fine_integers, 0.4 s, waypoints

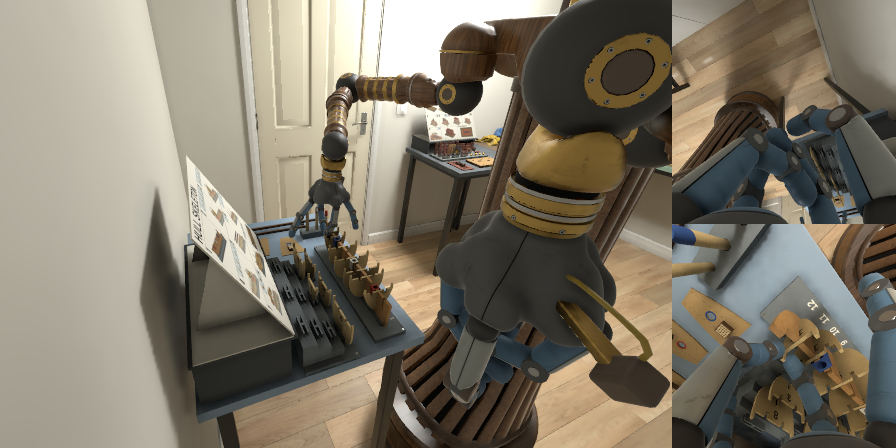R 465 -317 106, 8 0 -100, -4 100 -1, 5, tips 0 -12 178, 116 0 177, -1 13 178, -116 0 177. L 581 411 357, -1 0 -100, 94 35 -1, 6, tips 0 18 169, -25 0 113, -1 -7 177, 15 0 151. Base. Camera 812 545 645, -36 -80 -49, -92 39 4
46510,-31695,10576,-563,30580,-84,530,0,-1238,17788,11589,11,17715,-59,1252,17813,-11555,3,17692,58095,41090,35684,-17898,-25719,17,572,0,1794,16932,-2518,9,11296,-53,-739,17739,1513,31,15145,0,0,0

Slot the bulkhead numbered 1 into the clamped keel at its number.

46525,-31694,10573,-564,30581,-87,1072,0,-1474,17816,13643,11,16549,-56,1592,17847,-13694,3,16432,58120,41094,35671,-17897,-25718,15,419,0,1646,16599,-2630,0,11346,-41,-812,17669,1750,34,14920,-1,7,0
